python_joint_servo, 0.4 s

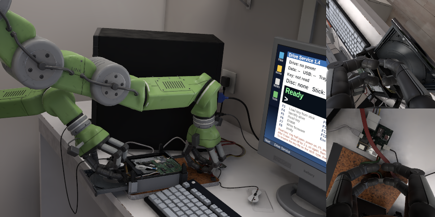R joints -5 39 20 28 31 -91 98, 694 -130 759, 18 8 -98, 40 -92 0, 2, tips 18 -9 130, 18 9 130, -18 13 132, -18 -13 132. L joints -44 -27 38 92 160 72 150, 416 -126 788, 48 -47 -74, -40 63 -66, 0, tips 0 0 147, 18 -11 108, -18 -11 108, -18 11 108. Torso joints 661. Camera -30 -1055 1304, 50 81 -30, 86 -50 7
right.servo_j([-0.084, 0.674, 0.350, 0.493, 0.537, -1.589, 1.707])
right.gripper.move(0.002)
right.move_thumb(0.018, -0.009, 0.130)
right.move_index(0.018, 0.009, 0.130)
right.move_middle(-0.018, 0.013, 0.132)
right.move_ring(-0.018, -0.013, 0.132)
left.servo_j([-0.769, -0.470, 0.664, 1.609, 2.792, 1.253, 2.621])
left.gripper.move(0.000)
left.move_thumb(0.000, 0.000, 0.147)
left.move_index(0.018, -0.011, 0.108)
left.move_middle(-0.018, -0.011, 0.108)
left.move_ring(-0.018, 0.011, 0.108)
torso.move(0.661)

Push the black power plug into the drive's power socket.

right.servo_j([-0.084, 0.662, 0.369, 0.500, 0.544, -1.606, 1.715])
right.gripper.move(0.003)
right.move_thumb(0.018, -0.010, 0.130)
right.move_middle(-0.018, 0.002, 0.127)
right.move_ring(-0.018, -0.001, 0.126)
left.move_thumb(0.000, 0.000, 0.146)
left.move_index(0.018, -0.012, 0.109)
left.move_middle(-0.018, -0.011, 0.109)
left.move_ring(-0.018, 0.011, 0.109)
